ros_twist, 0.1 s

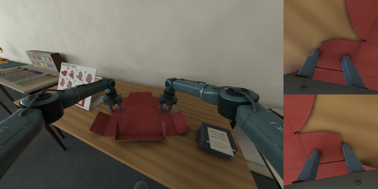R 626 -164 794, 0 7 -100, 1 -100 -7, 47. L 627 175 795, 1 -7 -100, 2 -100 7, 47. Base. Camera 118 0 1243, 85 0 -53, -1 -100 0

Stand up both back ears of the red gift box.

right_twist: {linear: {x: 0.006, y: -0.002, z: 0.020}, angular: {x: 0.00, y: 0.00, z: 0.00}}
right_gripper: {position: 0.045}
left_twist: {linear: {x: -0.007, y: -0.004, z: 0.020}, angular: {x: 0.00, y: 0.00, z: 0.00}}
left_gripper: {position: 0.045}
cmd_vel: {linear: {x: 0.000, y: 0.000}, angular: {z: 0.00}}
